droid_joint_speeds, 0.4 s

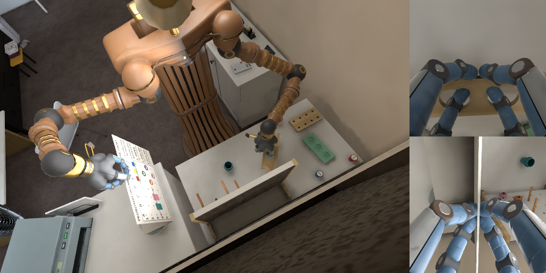R joints 96 104 -60 111 127 -106 -14, 440 -496 1351, 1 21 -98, 75 65 15, 3, tips 0 -11 178, 12 0 178, 0 12 179, -11 -1 178. L joints 61 59 -102 125 55 -97 62, 525 194 849, 5 -1 -100, -100 4 -5, 28, tips 0 16 177, 14 1 176, -2 -31 178, -30 1 178. Torso joints 353. Base. Camera 854 -187 2141, -43 7 -90, 48 86 -17

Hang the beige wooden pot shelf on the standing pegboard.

[0.00, 0.00, 0.00, 0.00, 0.00, 0.00, 0.00, 1.00, 0.000, 0.000, 0.000, 0.000, 0.000, 0.000, 0.000, 0.000, 0.000, 0.000, 0.000, 0.000, -0.40, 0.18, 0.20, 0.25, 0.26, -0.15, -0.29, 0.93, 0.000, 0.000, 0.000, 0.000, 0.000, 0.000, 0.002, 0.000, 0.000, 0.000, 0.000, 0.000, 0.000, 0.000, 0.000, 0.000]
